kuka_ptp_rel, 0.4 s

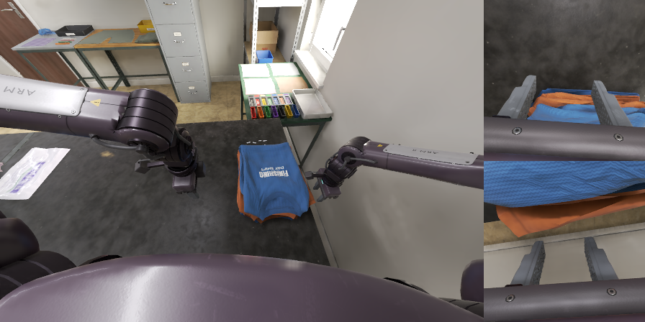R joints 92 54 -125 98 -57 -3 -143, 445 -304 40, 0 0 -100, 100 9 0, 46. L joints 125 46 -118 138 -72 9 97, 352 163 243, 10 2 -99, 98 15 10, 65. Torso joints 827. Base. Head 4 54. Camera 129 4 688, 58 4 -81, 7 -100 0

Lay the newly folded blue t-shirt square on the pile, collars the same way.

R: PTP_REL {A1 -0.10, A2 -0.26, A3 0.06, A4 -0.30, A5 0.03, A6 0.11, A7 0.01}
L: PTP_REL {A1 -0.12, A2 -0.26, A3 0.08, A4 -0.33, A5 0.03, A6 0.05, A7 -0.05}
